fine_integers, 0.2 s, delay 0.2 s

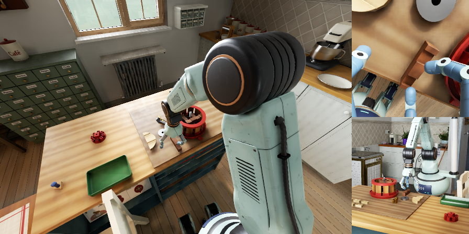R 416 69 60, 0 0 -100, 17 -99 0, 74, tips 0 -72 147, 27 16 138, -27 16 138. Base. Camera 50 184 664, 64 -22 -73, -33 -94 0
41576,6900,6014,-31283,-2689,38,7387,0,-7220,14683,2680,1594,13833,-2712,1588,13834,0,0,0

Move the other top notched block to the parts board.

41579,6901,6997,-31283,-2689,57,7791,0,-7213,14688,2885,1697,13938,-2907,1685,13929,-5,-8,1
